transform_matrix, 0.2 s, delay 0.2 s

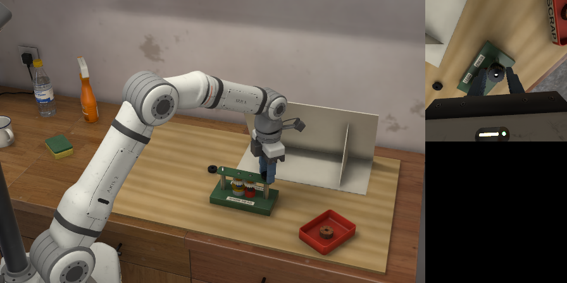R 599 271 122, 0 1 -100, 16 -99 -1, 37. Base. Camera 230 -961 1077, 15 82 -55, 98 -19 -2
matrix: 0.987 0.161 -0.002 0.599 0.161 -0.987 0.007 0.271 0.000 -0.008 -1.000 0.122; gripper: 0.037
base: 0.000 0.000 0.000

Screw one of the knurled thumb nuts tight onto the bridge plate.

matrix: 0.987 0.161 -0.002 0.599 0.161 -0.987 0.007 0.270 -0.001 -0.008 -1.000 0.123; gripper: 0.022
